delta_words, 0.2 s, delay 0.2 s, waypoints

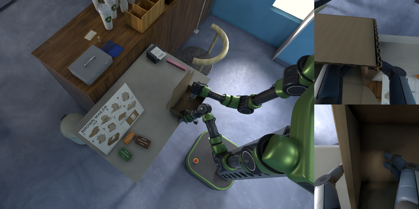R 343 1371 658, 0 100 -2, -50 -2 -86, 78, tips 0 -48 146, 12 47 146, -12 48 146. L 223 1358 477, -39 86 32, -62 1 -79, 19, tips 0 15 143, 12 -24 146, -12 -20 146. Base. Camera 2170, 3 92 39, 100 -4 0

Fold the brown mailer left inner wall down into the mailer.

R down 12 near 2 tipaway 2 tipright 1 open 5t500500500i500499500m500509501 L left 2 down 3 near 2 tipaway 0 close 15t500484493i500520494m500518494 B500500500
